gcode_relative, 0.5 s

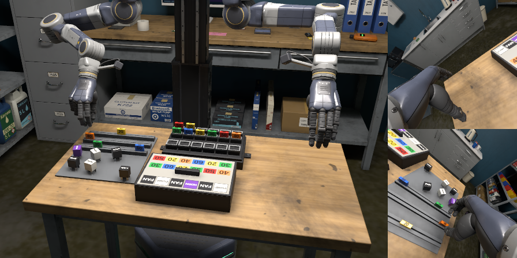R 408 -250 973, 0 0 -100, 100 3 0, 33, tips 15 22 124, 24 71 125, 7 71 125, -10 40 66, -21 39 59. L 548 454 1072, 0 -1 -100, -100 -1 0, 96, tips 15 12 123, 21 -106 124, 4 -106 125, -13 -107 122, -28 -104 102. Base. Camera 1526 317 1566, -87 -16 -46, -19 98 0

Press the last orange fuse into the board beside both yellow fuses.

T1 G91 G1 X1.7 Y-6.3 Z-14.7 A0.1 B0.1 C-0.4 S33.7
